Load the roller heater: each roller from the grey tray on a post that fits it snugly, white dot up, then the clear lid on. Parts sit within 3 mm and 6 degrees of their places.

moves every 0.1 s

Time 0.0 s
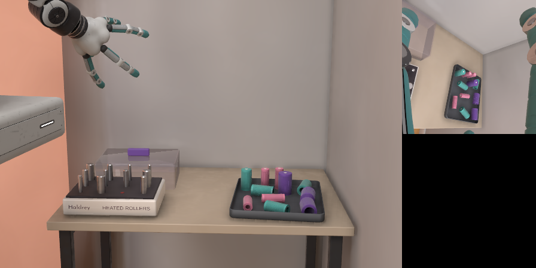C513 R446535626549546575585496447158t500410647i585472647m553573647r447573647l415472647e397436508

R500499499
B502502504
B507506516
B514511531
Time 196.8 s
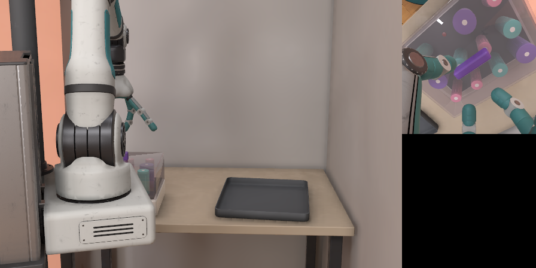C513 R441586639498600501508499600056t500464647i612464629m521529647r479529646l387463629e446482545

R500488493
hold
hold
hold
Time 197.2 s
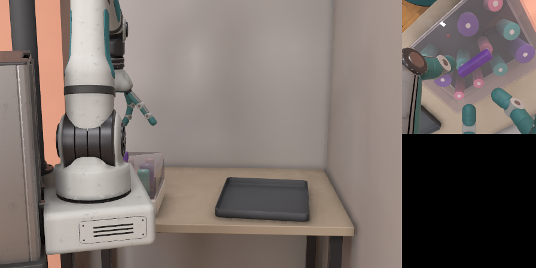C513 R440583638498600501508500600056t500464647i612464629m521529647r479529646l387463629e446482543

hold
hold
hold
hold
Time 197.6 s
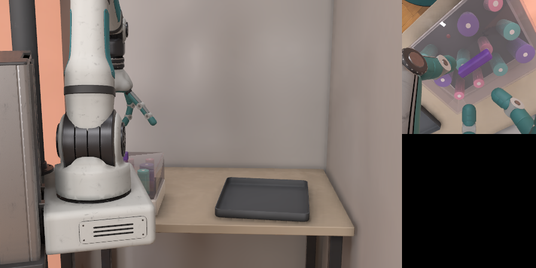C513 R441583638498600501508500600056t500464647i612464629m521529647r479529646l387463629e446482543

hold
hold
hold
hold
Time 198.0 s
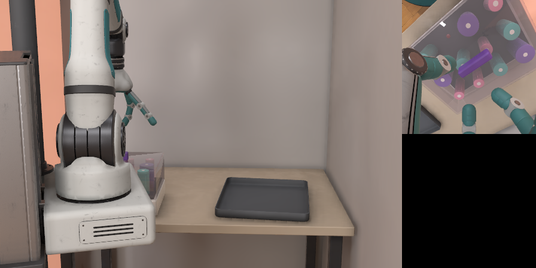C513 R441583638498600501508500600056t500464647i612464629m521529647r479529646l387463629e446482543

done
